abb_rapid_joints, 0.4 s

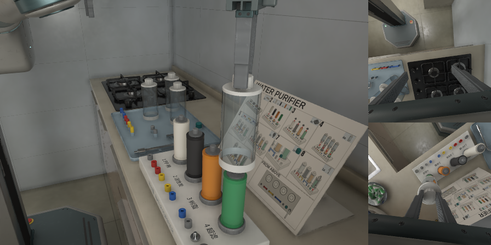R joints 112 73 -95 60 -92 106 -151, 531 -746 393, 0 0 -100, 67 74 0, 35. L joints 123 77 -89 127 -63 111 -125, 381 414 452, 0 0 -100, 0 100 0, 128. Torso joints 789. Base. Camera 239 -1180 532, 34 85 -40, 93 -38 -1
T_ROB_R: MoveAbsJ [111.6,72.6,-95.4,59.9,-92.2,106.0,-151.1], vmax, fine, tool0;
T_ROB_R: g_MoveTo 34.8;
T_ROB_L: MoveAbsJ [123.2,77.0,-89.0,126.7,-62.8,111.4,-125.0], vmax, fine, tool0;
T_ROB_L: g_MoveTo 128.0;
Set_torso [788.9];
Set_base [0.0,0.0,0.0];

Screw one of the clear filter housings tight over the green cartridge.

T_ROB_R: MoveAbsJ [107.2,75.1,-99.7,63.4,-89.1,97.7,-149.7], vmax, fine, tool0;
T_ROB_R: g_MoveTo 25.1;
Set_base [0.1,0.1,0.0];
